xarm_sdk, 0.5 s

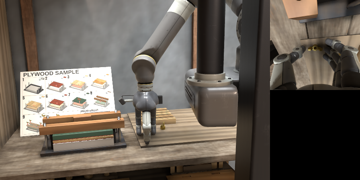R 429 299 858, 0 0 -100, 100 5 0, 61, tips 0 -43 176, 30 41 178, 0 41 178, -30 41 178. Base. Camera -628 272 1265, 98 6 -21, 5 -100 -3
arm.set_servo_cartesian([429.0, 298.5, 858.0, -180.0, 0.1, 92.9])
arm.set_gripper_position(342)
arm.move_thumb(0.0, -43.4, 176.0)
arm.move_index(30.3, 41.3, 178.4)
arm.move_middle(0.0, 41.2, 178.4)
arm.move_ring(-30.3, 41.3, 178.3)
base.move(0.0, 0.0, 0.0)

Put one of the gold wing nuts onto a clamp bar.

arm.set_servo_cartesian([429.2, 298.5, 856.3, -180.0, 0.1, 93.0])
arm.set_gripper_position(222)
arm.move_thumb(0.0, -31.4, 176.0)
arm.move_index(30.3, 29.2, 178.4)
arm.move_middle(0.0, 29.2, 178.4)
arm.move_ring(-30.3, 29.3, 178.3)
